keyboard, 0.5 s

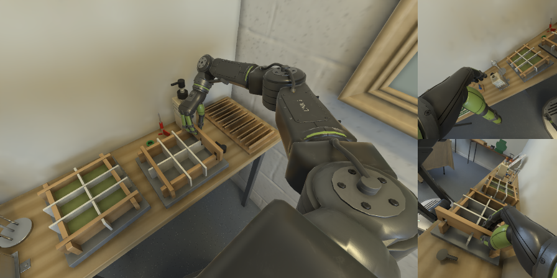R -47 480 491, 12 95 -27, -76 -9 -64, 7, tips 15 32 125, 24 55 126, 6 54 126, -11 43 56, -22 42 51. L -346 164 -77, 0 100 0, 66 0 -75, 96, tips 15 12 123, 21 -106 124, 4 -106 125, -13 -107 122, -28 -104 102. Base. Head -41 47. Camera 1340, 0 73 68, 100 0 0

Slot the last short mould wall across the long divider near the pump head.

R> f19 x7
